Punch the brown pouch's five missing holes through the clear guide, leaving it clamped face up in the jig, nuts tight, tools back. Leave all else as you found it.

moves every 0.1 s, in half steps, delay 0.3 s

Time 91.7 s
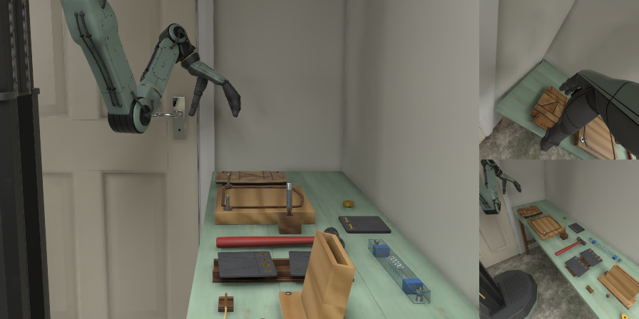C510 R479546729500600500600500502116t519487648i527625649m505626650r484626645e424542662

hold
B496500497
B485500490
B470500482
B459501475
R490496497 B454501471
B454501472
R504502500 B460501475
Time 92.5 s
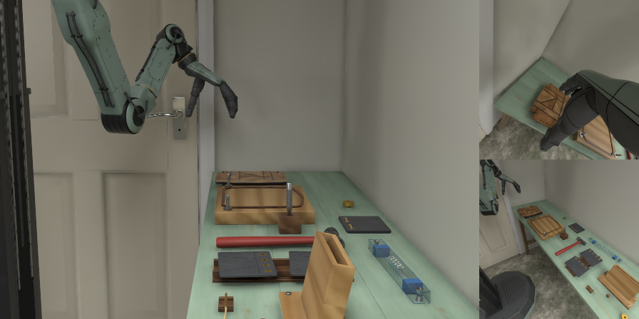C510 R475546726499600500600501498116t519487648i527625649m505626650r484626645e418542661

B471501481
R504502502 B485500491
hold
hold
hold
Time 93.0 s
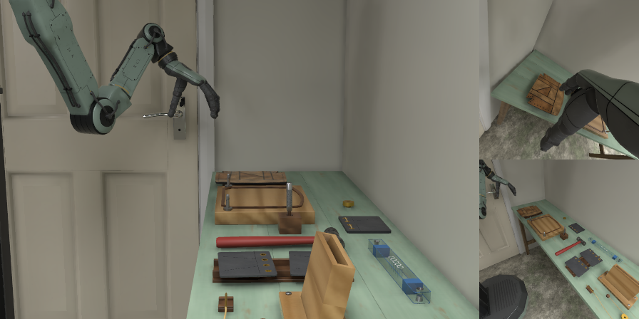C510 R462545717500600500599500489116t519487648i527625649m505626650r484626645e401542658

hold
hold
hold
hold
hold
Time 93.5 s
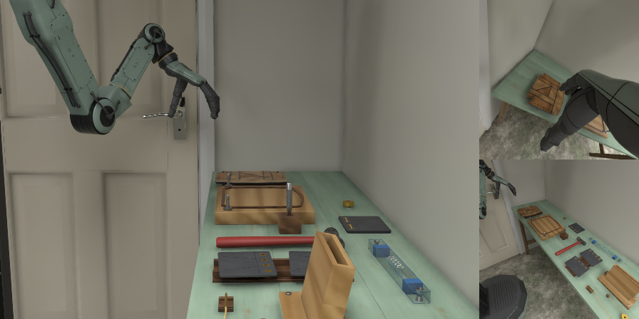C510 R463546718500600500599500489116t519487648i527625649m505626650r484626645e400542658

R500506500
R498518500e500518500
R498534500e500536500
R500546500e500544498
R502548500e498544496
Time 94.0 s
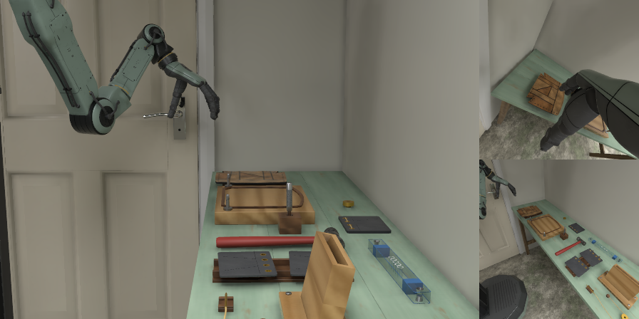C510 R463547718500600500599500489116t519487648i527625649m505626650r484626645e400542658

R502544500e500542498
R500534500e502538502
R500518500e504530506
hold
hold
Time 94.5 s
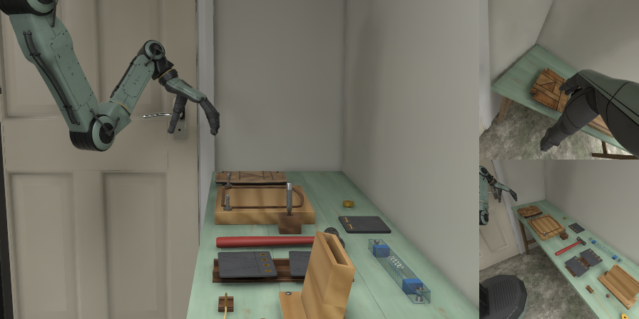C510 R463559718500600500599500489116t519487648i527625649m505626650r484626645e399553657

hold
R498502498
hold
R508502495t500503501i500497501m500497500r500497500
R523500487500500502500i500498501m500499500r500495500
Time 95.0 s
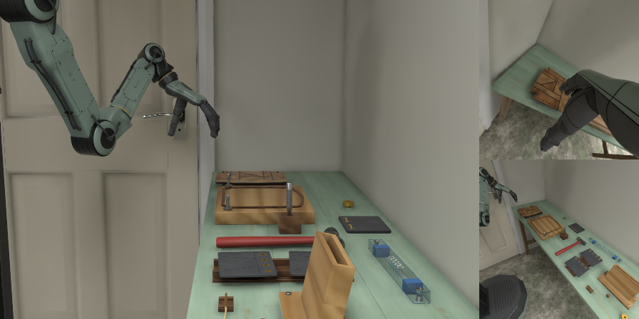C510 R463560718500600500599500489116t519487648i527625649m505626650r484626645e400557658

R544500475500498504500t500515503i500492502m500495500
R567500460502498506500t500502500i500498500m500498500r500499500
R585500449501496508500t500507501i500498500m500497500r500499500
R600500440501496508500t500494499i500507498m500499500
R608500437501496508500
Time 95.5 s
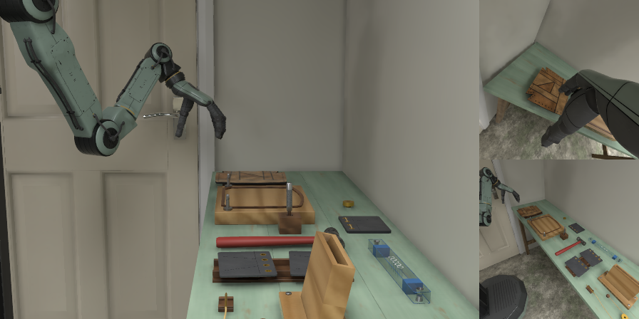C510 R468561715498600500599501489110t519492649i527620651m505623650r484622645e403557657

R610500435501496508500
R608498435499496508500i500504499
R604498439499496508500i500503499
R588500448502498506500i500502499
R567500460502498504500
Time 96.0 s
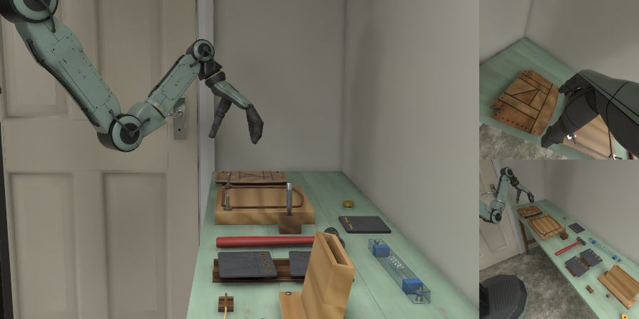C510 R498561697488599501599512494110t519491649i527618651m505621650r484621645e419553651

R544498475i500503499
R525498486500500500500
R511500493
R504500498
hold
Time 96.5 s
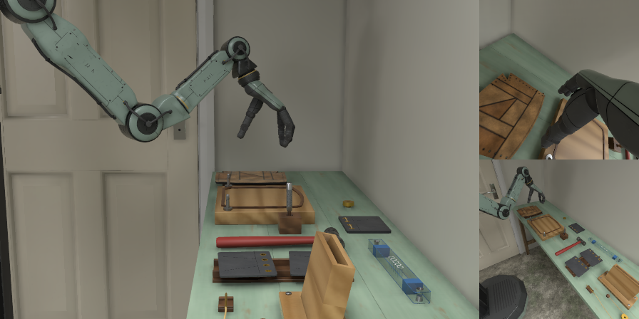C510 R517560686482598501598518496109t519491649i527617652m505621650r484621645e434545646

hold
hold
R503510514
R506522528
R509532541500498502500
R513538551
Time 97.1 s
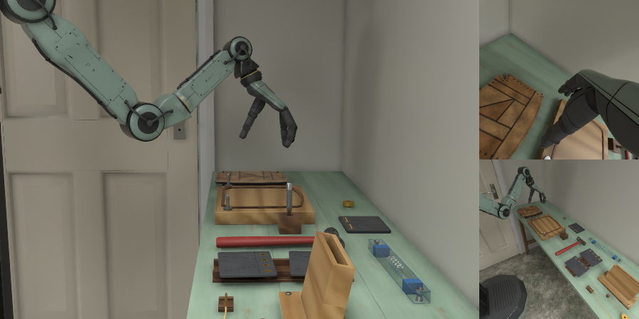C510 R518561685483598501598517496109t519491649i527618651m505621650r484621645e435545646

R514542555500498502500
R512544555
R512542555502498500500
R512542555502498500500
R515542553
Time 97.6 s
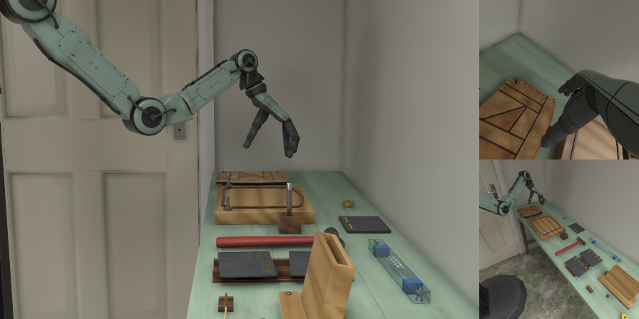C510 R521571698480598500598520497109t519491649i527618651m505621650r484621645e436542651

R513542551500498500500
R509538543
R506534528
R499536514
R494536504
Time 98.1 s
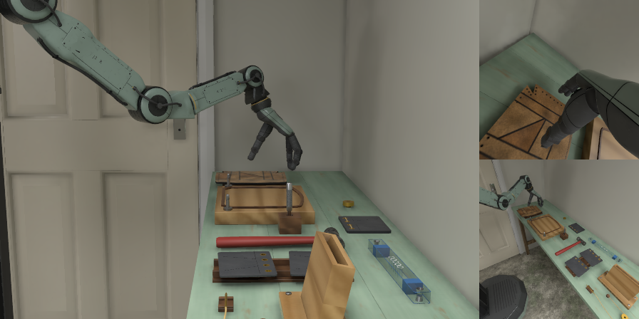C510 R525583713479598499598521499109t519491649i527618651m505621650r484621645e438535658

R480528499
R468514500
R460506499
R458502499i501504498
R466500500i501504498
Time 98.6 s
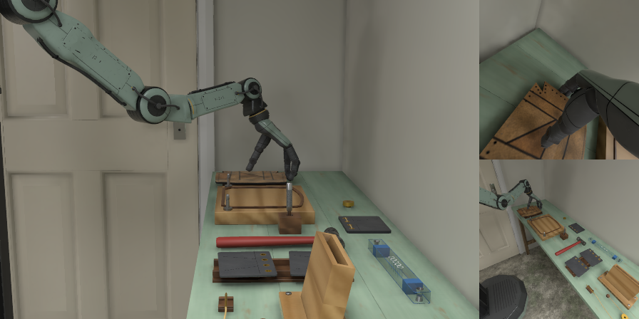C510 R523591716479598500598521499109t519491649i527618651m505621650r484621645e437535660

R476500500i501505497
R484502499i500506497
R488498499i500507496
R496488500i500508495
R502476500t500501500i500504498r500498500
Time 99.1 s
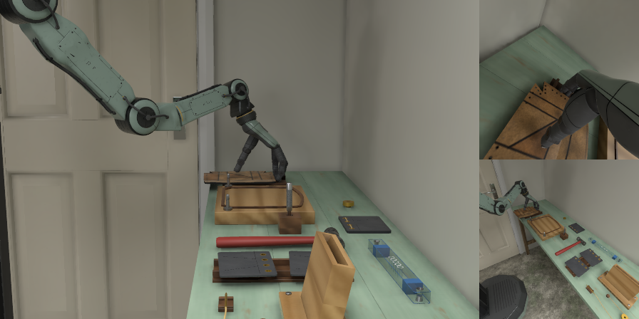C510 R513592716480598500598520499110t519491649i528619651m505621650r484621645e430543658

R506466500t500505500i500496501r500495500
R504460500t500508500i500489503r500492500
R490452503498502500500t500510500i500487502r500490500
R470452506496506496500t500510500i500488501r500489500
R439476512491512489500t500510500i500489500r500489500
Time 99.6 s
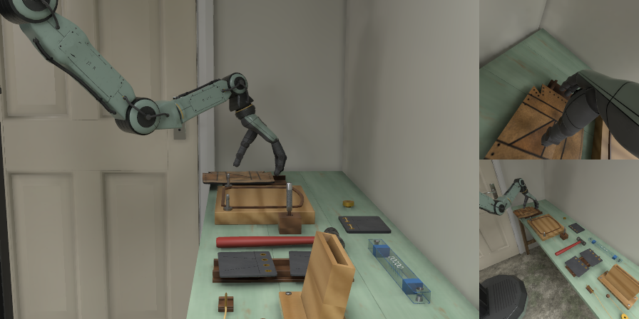C510 R513586716480598500598520499108t520495649i527623649m505621650r484617645e430542658

R415502516485518483500t500511500i500489500r500489500
R401512518483522477500t500510500i500489500r500489500
R395508511486524473500t500509500i500489500r500489500
R396500501490524469500t500508500i500489500r500489500
R398492493492522465500t500508500i500489500r500489500
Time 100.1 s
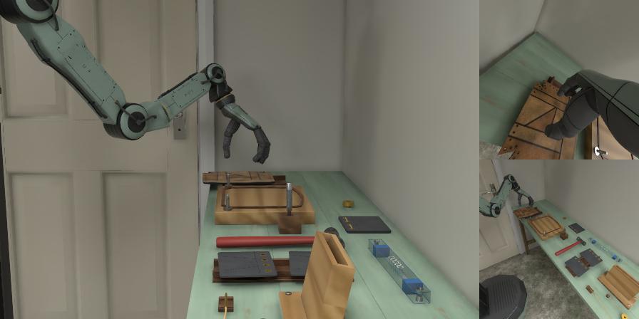C510 R501579718487599495599512489085t520509649i527605650m505621650r484602645e421546661

R408486490496520468500t500508500i500489500r500495500
R423484489500518472500t500508500i500495500r500495500
R447488490499512480500t500508500i500495500
R464492492499508486500t500505499i500495499m500495500r500511500
R478494493501506492500t500498500i500498500m500499500r500499500
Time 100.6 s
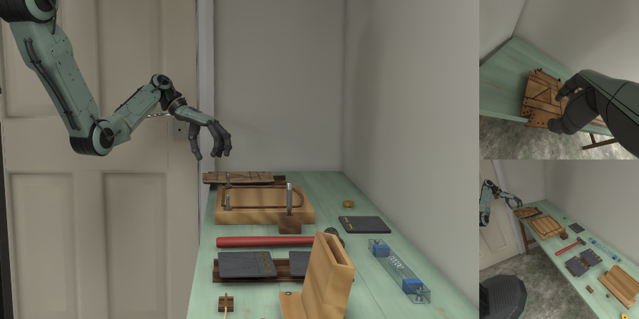C510 R475578718516598488593481468063t520522649i527587650m505621650r484585645e399557659

R486496495500502496500t500500499i500499500m500496500
R494498498500502498500t500502500m500494500r500495500
R498500500t500503500m500491500r500498500
Rm500490500r500499500
Rm500490500
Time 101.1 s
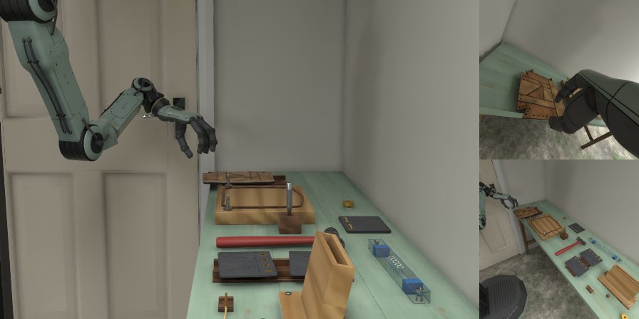C510 R466575715528595487587469461052t520528648i527582650m505617650r484584645e392560656

Rm500489500
Rm500489500
R496506500498498494500m500489500
R494514500495498488500m500489500
R490524499489498477500m500489500
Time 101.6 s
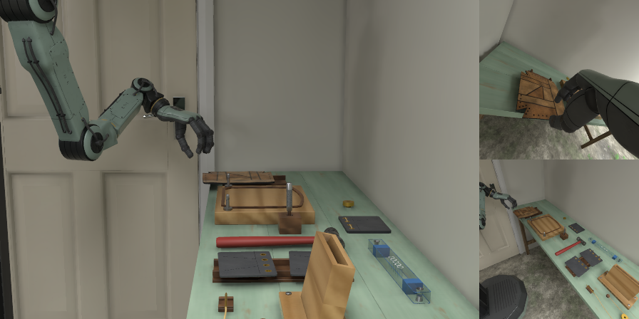C510 R465575715528595487587469461042t520530649i527581650m505601650r484583645e392560656

R486534499486496469500t500501500i500499500m500497500
R482546497485496461500t501514497i500492498m500499499
R480554497481494455500t499500500i500501500m500499500
R486554495481494455500t500497500m500495500
R496548496485496461500
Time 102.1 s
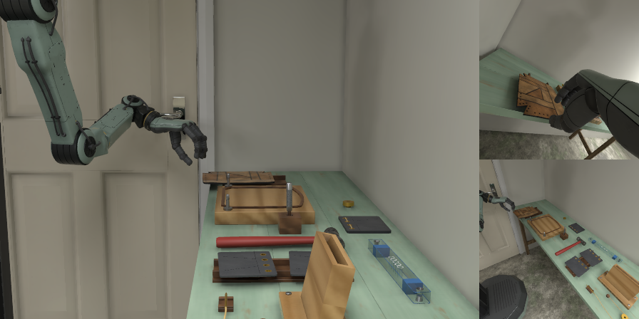C510 R464580715543588481581453465034t520531649i527581650m505586650r484583645e387562652

R506542494488498469500m500496500
R515536491491498477500i500499500m500499500r500499500
R521526489495500484500i500499500
R525516490497500490500t500505499i500497499m500499499
R523508491498500496500t500499500i500501500m499500500
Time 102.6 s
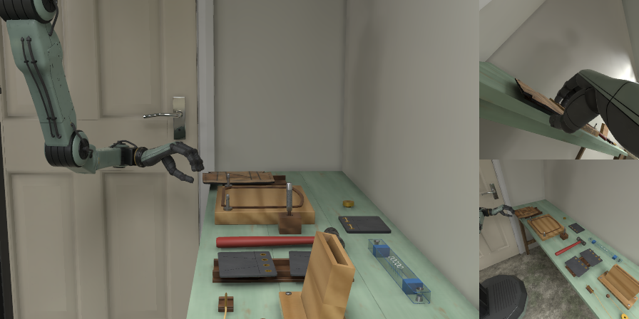C510 R464593713575559471555419479032t520531648i527582650m505582650r484583645e383564650

R516502493t500504500i500498500m500499500
R514500493t501508499i500495500m500498500
R514500493t501513497i500492498m500496499
R514498495t499496501i500502501m500500501
R512498495t499494502i500502501m500500501r500499500
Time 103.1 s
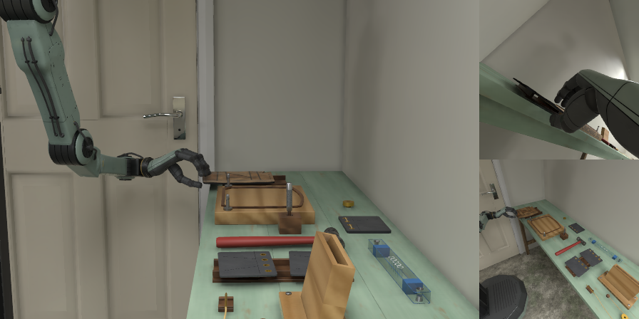C510 R469596711579553470550415481028t520534648i527580650m505581649r484582645e386563652

R508500497t499497502i500499501m500497501r500495500
Ri500495500m500495500
Rt500505500i500495500m500494500r500495500
Rt500505500i500495500m500494500r500495500
Ri500495500m500494500r500495500
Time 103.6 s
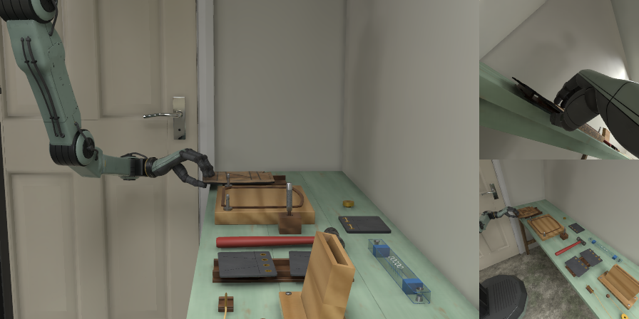C510 R473596710579553470550415481024t519535649i527577650m505579650r484580645e387563651

Rt500504500i500494500m500494500r500495500
Rt500504500i500500499m500494500r500495500
Rt500499500m500494500r500495500
Rt500501499i500497499m500499499r500495500
Rt501509497i500493499m500498498r500493500
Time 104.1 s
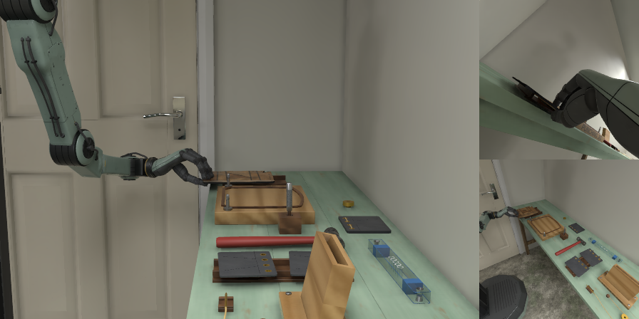C510 R473596710579553470550415481009t520541649i527570651m505569650r484571645e387563651

Rt501517495i499489498m500497498
Rt502521493i499488496m501495498r500497499
Rr500495498
Ri500487495m500496498
Rm500496498
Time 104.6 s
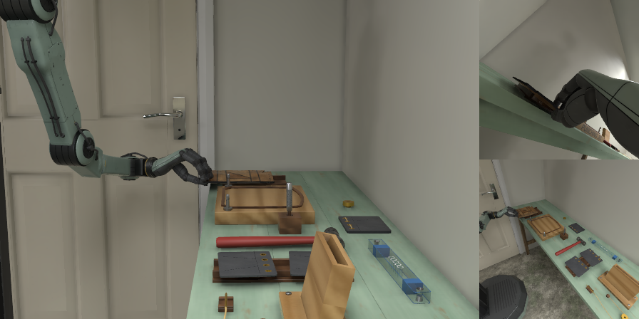C510 R473596710579553470550415481005t520543648i527568650m505566649r484565646e387563651

hold
hold
R500500500
R502494500500500504500
R504488500
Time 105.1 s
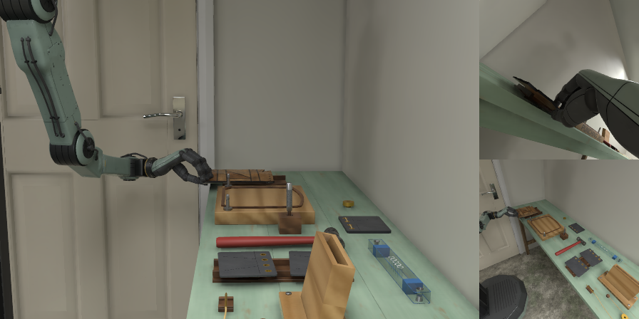C510 R473596710579553469549415481004t520544648i527568650m505564649r483563646e387563651

R506478500499500508500
R508470501497498512500
R510456501495498514500
R514442501493498518500
R518436501493498520500
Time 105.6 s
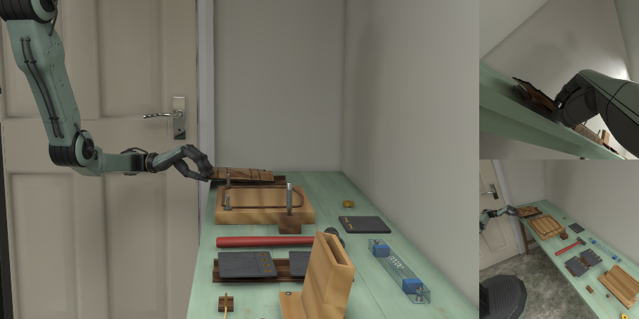C510 R473592710577555469553417483003t520544648i528568650m505564649r483563646e387563650

R522434501493498520500
R528432502491496519500t500517494i499487495r501497499
R536428502491496521500
R544426501492496524500
R552424501492494524500
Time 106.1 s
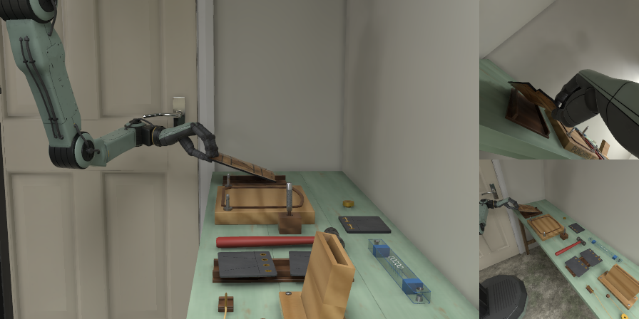C510 R478576710567566466567426490002t520545648i528567650m505564649r484562645e387564648

R554426496490490523500
R555428488492486524500
R554432477493484522500
R552434469495480520500
R549442455495476518500
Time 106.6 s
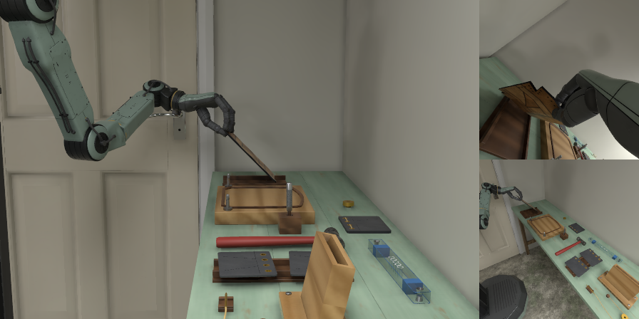C510 R491556710553577463582443501000t520546647i527566650m505565649r484561645e396560655

R546450443495472514500t502514495i499488495m500493497
R534466434497468510500
R525480427498466504500
R517488429498468502500
R512492433500470502500
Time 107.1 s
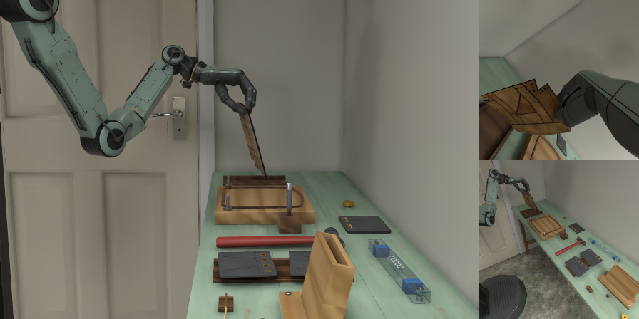C510 R503542700546583469589458520000t519547647i527566650m505566650r484560645e407557654

R512494437500472500500
R514494439500474500500
R514496443500474502500
R512496445500474502500
R510496445500476500500
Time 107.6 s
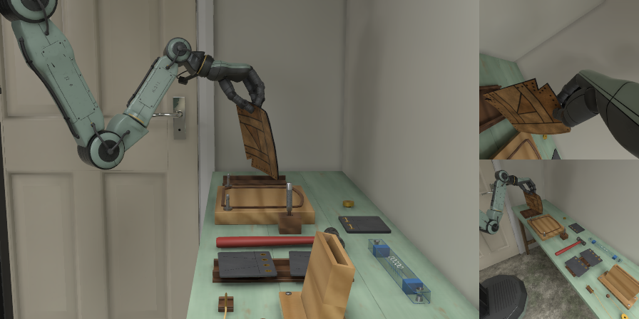C510 R509538680552584484578461549000t519547647i527566650m505566650r484560645e409562638

R510496447500476500500
R509498451500476502500t503513496i500487495m501492496
R509500451500474502500
R509500451502474500500
R507500452502472500500
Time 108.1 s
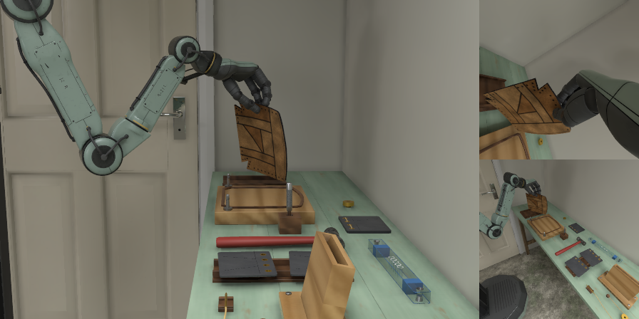C510 R512537665554584497564462567000t519547647i527566650m505566650r484560645e411564626

R505502452502472500500
R505502450502470500500
R505504448502468500500
R506504446502468500500
R506506442502464500500
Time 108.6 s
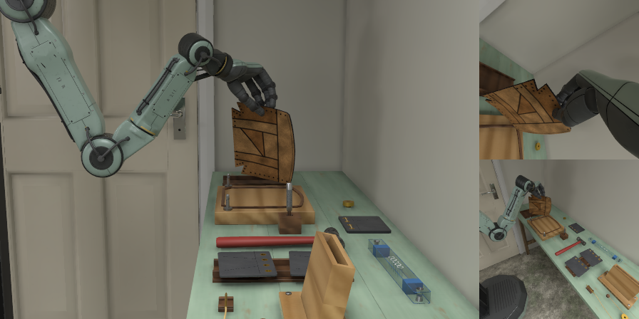C510 R514537652553584512544461581000t519547647i528566650m505566650r484560645e416563616

R506508440504462500500
R504518444510466501500r500501500
R499530452516472499500
R495538462518480499500
R492544469520488501500
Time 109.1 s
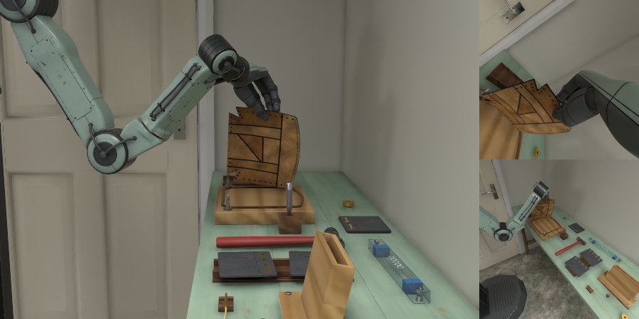C510 R515539637546583531514458590000t519547647i528566650m505566650r484560645e424558604

R496558468518496505500
R502574464515500509500t502516494i499490496m501496498
R508586464515504515500
R512596471513506519500r499504503
R510576471511506515500
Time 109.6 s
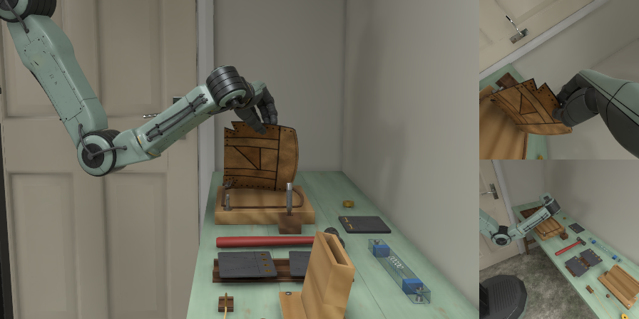C510 R513547625543574552501442582000t520546648i528566650m505564649r485558642e422558596

R498558466509506513500r500500501
R497538482505504508500
R502516498t502519493i499492497r500498499
hold
hold
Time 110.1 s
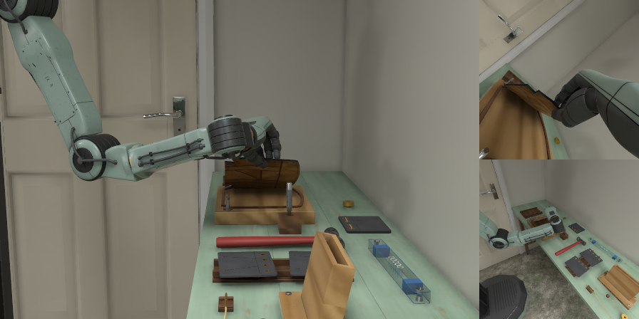C510 R514566615538571559512433573001t520544648i528565649m506564649r484560644e417560593

R501528492502502506500
R503556480507504511500
R503562478509506511500
R503554482507506511500
R501538490503502508500t501520493m500498499r500501501
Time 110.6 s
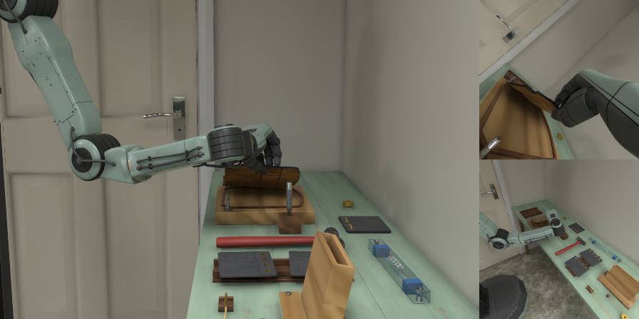C510 R514570613536571560515432572002t520544648i527565649m506564649r484559644e417560592

R500524496500502504500
R500516496498502504500
R500512498
R502506498
hold
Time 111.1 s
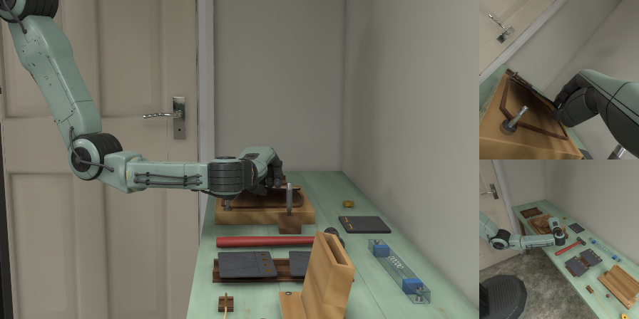C510 R514581609534568565521427565004t521543649i527566649m506565649r484560644e417559590

hold
hold
R504506504492500503500
R508512507486500507500
R507514509483500509500
R509514511483500509500
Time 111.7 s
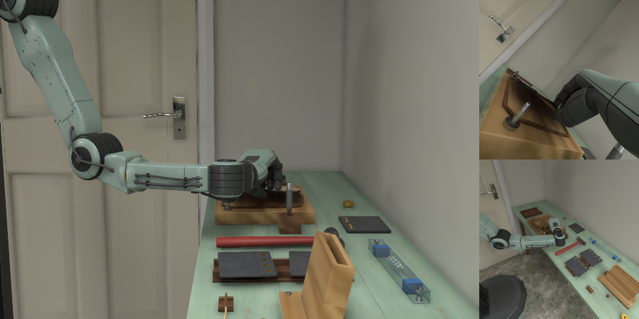C510 R514582609533569565522428565005t521542649i527566649m506565649r484560644e418559590

R507512511486500507500t500525491i500492497m500499500r500499500
Rt499520494i500493498
R503506514t499507498i500497499r501500500
R503504516t500501500i500499500m500501500r500501500
R503502518t500501500i500501500r500502500
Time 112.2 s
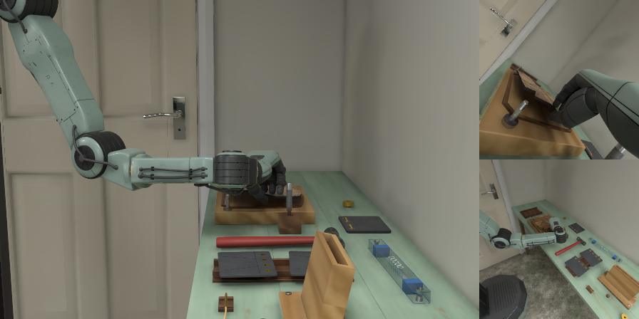C510 R515584609528576559526435571009t521538650i527567650m506564648r484559644e419558590

R503500516i500501500
R503498512i500502500m500501500
R503496510t500505499i500502500m500502500r500502500
R503496510t500502498i500506500m500506500r500505500
R503498510t500501497i500511500m500512500r500513501
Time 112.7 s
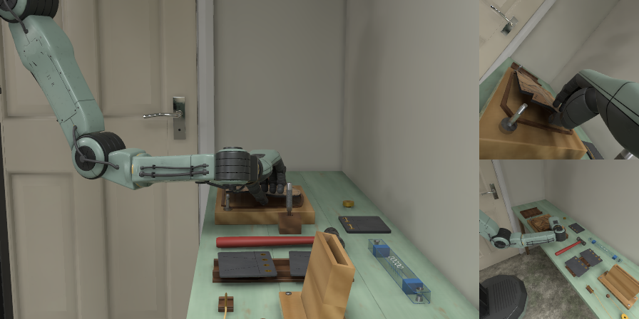C510 R516584611528577557526437573015t521532651i527567649m506565648r484561644e419559591

Rt499498497i500515500m500517501r500518501
Rt499496498i500510501
Rm500506501r500510500
hold
Ri500499500
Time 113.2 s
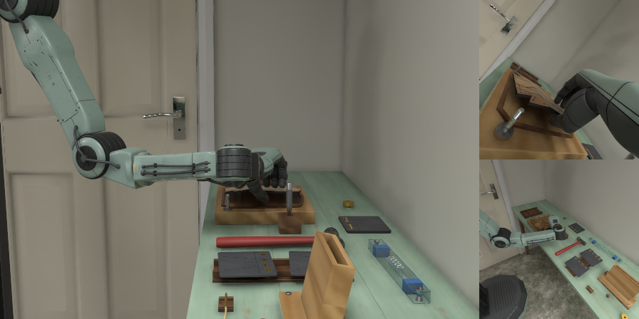C510 R516583613528578557526437573027t520532648i527579649m506577649r484573645e419559592

hold
hold
R501500492t499501501
R499502482
R500500476
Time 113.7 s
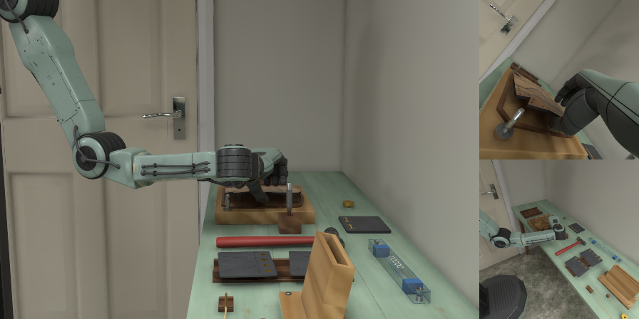C510 R516583613528578557526437573036t520528647i527583650m506583650r484583645e419559592

R500500476
R500500476t500502500
R501500478
R501500480t501501500
R499498482
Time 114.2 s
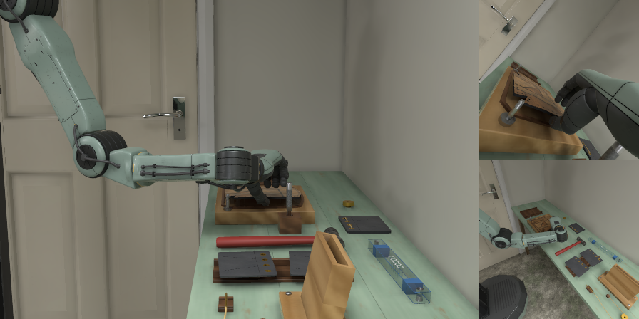C510 R516584608528577557526437573036t519528648i527583650m506583650r484583645e420558590

R499496486
R501494492t500497500i500502500m499502500r500502500
R500490498t500494500i500506500m499505500r500506500
R502484502
R502476504m500503500
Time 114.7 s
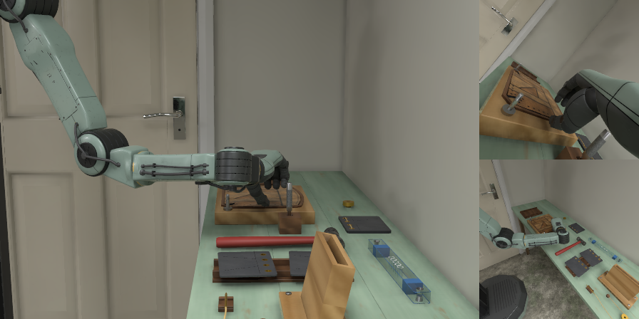C510 R516583603528577557526437573034t519530648i527583650m506583650r484583645e421556587

R502470506
R502464506
R502462506
R499474508500508504500
R499490510497516508500
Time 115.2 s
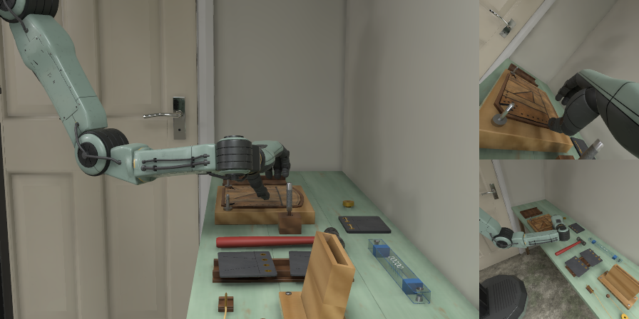C510 R517577603528578556526437573046t519524648i527589650m505588650r484589645e422556587

R497498514495524512500
R497496518495532516500
R497496522493538520500
R496496524491542521500
R499496522491544519500
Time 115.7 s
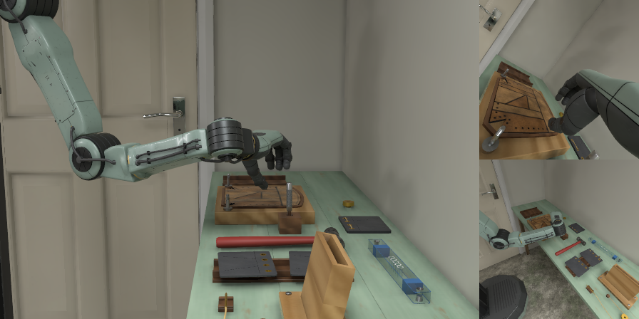C510 R516572606529582550542442570046t519524648i527589650m505588650r484589645e417559590

R499494522493542520500
R499494520493538518500
R499496518493536516500
R499496518493536516500
R501496518493534518500
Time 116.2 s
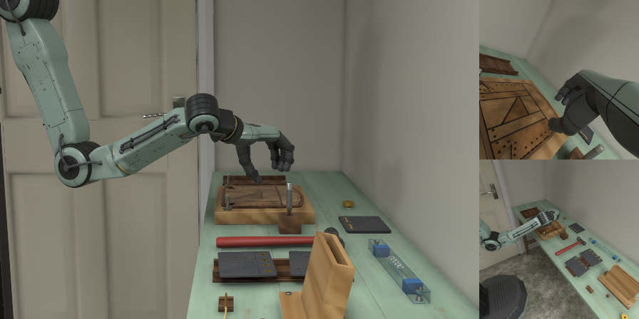C510 R516571611528591531576459550046t519524648i527589650m505588650r484589645e406566600

R501496518493532518500
R501498518493532516500
R501498518493534516500
R501496518493534516500
R501496518491534517500
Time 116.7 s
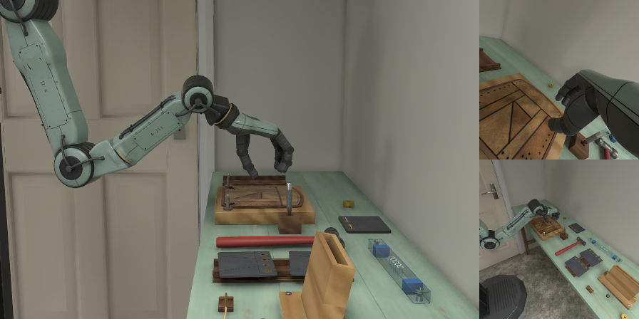C510 R516571615522596517593474526046t519524648i527589650m505588650r484589645e404567607

R501496518491534519500
R501498516493532518500
R501498514493530514500
R501498510495522510500
R500498506497512508500
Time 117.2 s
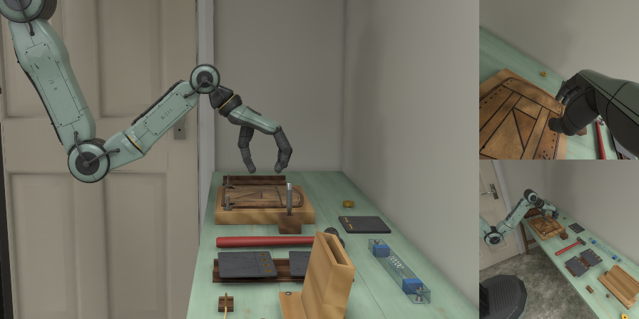C510 R515570620508600504599493492046t519524648i527589650m505588650r484589645e409565613

R500500504498508506500
R502500502498506504500
R500500502
hold
hold
